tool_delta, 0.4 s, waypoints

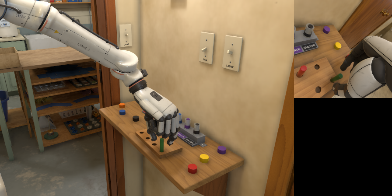R 49 456 759, 0 100 -1, 88 0 -47, 22, tips 21 36 177, 22 97 178, 9 62 105, -14 57 94, -30 55 84. Camera 528, 0 37 93, 100 1 0

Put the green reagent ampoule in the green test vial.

R500500500500500500493t500505500i500495500m500500500r500500500l500500500
